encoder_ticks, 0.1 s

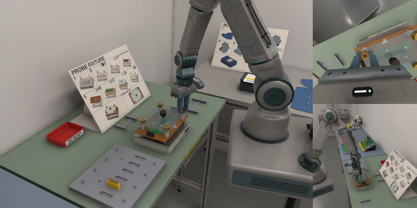R joints -2 26 -29 136 31 24 157, 374 -138 111, 0 0 -100, 51 86 0, 26. Torso joints 611. Base. Camera 204 920 725, 23 -84 -48, -97 -26 0
2025,2339,1716,3597,2402,2326,3838,26,611,0,0,2048

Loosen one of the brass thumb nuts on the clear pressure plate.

2021,2339,1712,3597,2404,2327,3847,20,611,0,0,2048
